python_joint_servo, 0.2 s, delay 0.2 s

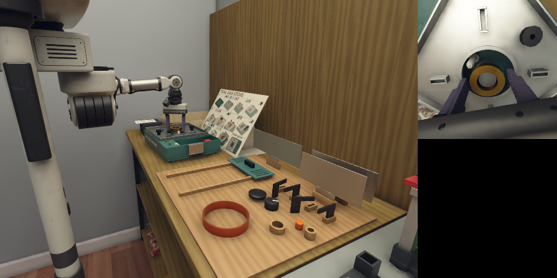R joints -87 93 86 100 86 94 119, 650 308 941, -1 -1 -100, -74 67 0, 66. Torso joints 638. Base. Camera 139 -685 1217, 56 78 -29, 81 -58 1
arm.servo_j([-1.519, 1.621, 1.495, 1.745, 1.499, 1.642, 2.079])
arm.gripper.move(0.066)
torso.move(0.638)
base.move(0.000, 0.000, 0.000)

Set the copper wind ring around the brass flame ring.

arm.servo_j([-1.518, 1.680, 1.422, 1.826, 1.417, 1.690, 1.983])
arm.gripper.move(0.026)
